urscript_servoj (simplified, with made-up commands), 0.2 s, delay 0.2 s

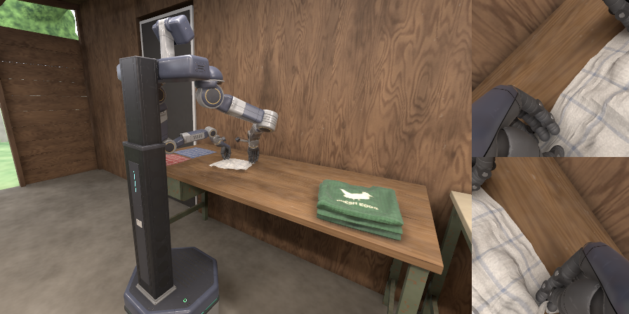R joints 31 67 -106 66 62 -29 18, 598 -96 815, 2 1 -100, 85 53 2, 0, tips 14 59 120, 22 50 126, 4 47 125, -13 47 121, -28 49 109. L joints -3 17 -14 82 -3 -58 11, 553 89 814, 6 -1 -100, -99 14 -6, 13, tips 16 -36 122, 21 -64 125, 4 -65 125, -13 -63 122, -28 -65 109. Torso joints 625. Base. Camera -634 -905 1243, 77 58 -26, 61 -79 2
right: servoj([0.5383, 1.1717, -1.8546, 1.1478, 1.0896, -0.5147, 0.3095])
right: rq_move(255)
right: set_thumb([0.014, 0.059, 0.120])
right: set_index([0.022, 0.050, 0.126])
right: set_middle([0.004, 0.047, 0.125])
right: set_ring([-0.013, 0.047, 0.121])
right: set_little([-0.028, 0.049, 0.109])
left: servoj([-0.0543, 0.2906, -0.2493, 1.4299, -0.0522, -1.0121, 0.1943])
left: rq_move(220)
left: set_thumb([0.016, -0.036, 0.122])
left: set_index([0.021, -0.064, 0.125])
left: set_middle([0.004, -0.065, 0.125])
left: set_ring([-0.013, -0.063, 0.122])
left: set_little([-0.028, -0.065, 0.109])
set_torso([0.625])
set_base([0.000, 0.000, 0.0000])

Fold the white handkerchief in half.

right: servoj([0.5360, 1.1701, -1.8553, 1.1423, 1.0932, -0.5138, 0.3053])
right: set_thumb([0.021, 0.088, 0.100])
right: set_index([0.018, 0.023, 0.111])
right: set_middle([0.005, 0.036, 0.118])
right: set_ring([-0.013, 0.046, 0.121])
right: set_little([-0.027, 0.049, 0.109])
left: servoj([-0.0531, 0.2855, -0.2493, 1.4258, -0.0515, -1.0105, 0.1916])
left: rq_move(232)
left: set_thumb([0.016, -0.040, 0.122])
left: set_index([0.021, -0.060, 0.124])
left: set_middle([0.004, -0.064, 0.125])
left: set_ring([-0.013, -0.060, 0.122])
left: set_little([-0.028, -0.063, 0.109])
